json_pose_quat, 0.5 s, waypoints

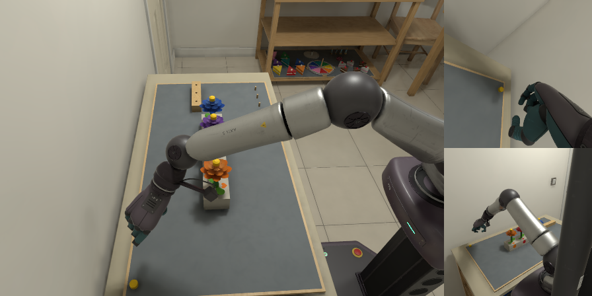R 780 29 136, 27 -16 -95, 51 86 0, 14, tips 17 27 107, 17 67 108, 7 44 74, -10 40 66, -21 39 60. Base. Camera 630 415 819, -5 -69 -72, -100 6 2
{"arm": {"position": [0.780, 0.029, 0.136], "rotation": [0.153, 0.259, 0.953, -0.042], "gripper": 0.014, "thumb": [0.017, 0.027, 0.107], "index": [0.017, 0.067, 0.108], "middle": [0.007, 0.044, 0.074], "ring": [-0.010, 0.040, 0.066], "little": [-0.021, 0.039, 0.060]}, "base": [0.000, 0.000, 0.000]}

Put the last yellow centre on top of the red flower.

{"arm": {"position": [0.833, 0.114, 0.040], "rotation": [0.206, 0.135, 0.969, -0.029], "gripper": 0.013, "ring": [-0.010, 0.041, 0.065], "little": [-0.021, 0.039, 0.059]}}
